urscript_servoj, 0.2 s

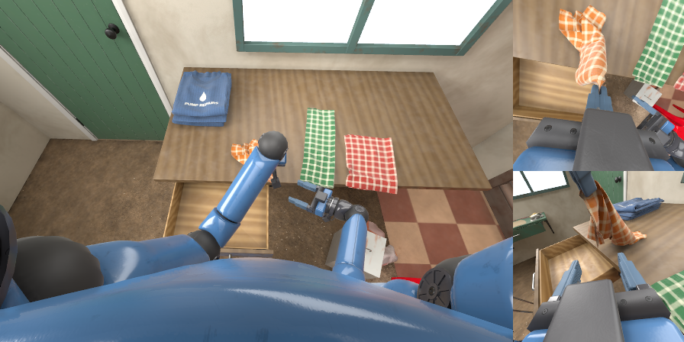R joints 24 -7 77 80 -83 -109, 438 -135 921, 45 87 -20, 89 -46 0, 69. L joints -35 14 103 -11 -102 32, 496 -25 1026, 32 1 -95, 1 -100 0, 3. Torso joints 807. Base. Camera 95 3 1714, 47 2 -88, 4 -100 0
servoj([0.4161, -0.1136, 1.3419, 1.4023, -1.4510, -1.8961]) # right
rq_move(67) # right
servoj([-0.6094, 0.2392, 1.8018, -0.1901, -1.7749, 0.5539]) # left
rq_move(246) # left
set_torso([0.807])
set_base([0.000, 0.000, 0.0000])

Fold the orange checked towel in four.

servoj([0.3812, -0.0454, 1.2809, 1.3779, -1.4976, -1.9012]) # right
rq_move(58) # right
servoj([-0.5967, 0.2278, 1.8206, -0.1600, -1.7651, 0.4554]) # left
rq_move(243) # left
set_base([0.000, 0.000, -0.0001])
